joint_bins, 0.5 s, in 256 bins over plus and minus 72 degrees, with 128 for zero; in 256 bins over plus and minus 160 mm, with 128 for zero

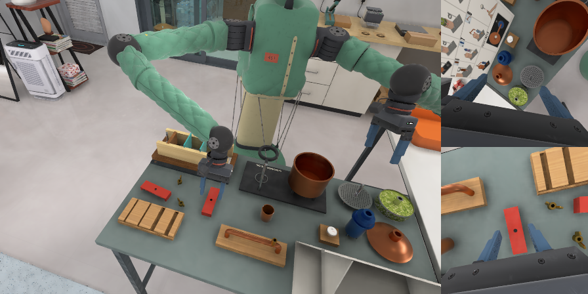R joints 98 49 -110 108 -110 68 75, 815 -256 819, 34 -6 -94, -19 -98 0, 56. L joints 77 51 -59 116 -106 101 -27, 756 249 1043, 34 -2 -94, -94 -11 -34, 110. Torso joints 565. Base. Camera 1319 -223 1525, -73 -2 -69, -8 99 6

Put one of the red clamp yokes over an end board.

124 127 127 127 125 126 129 130 128 128 128 128 128 128 128 255 128 128 128 128
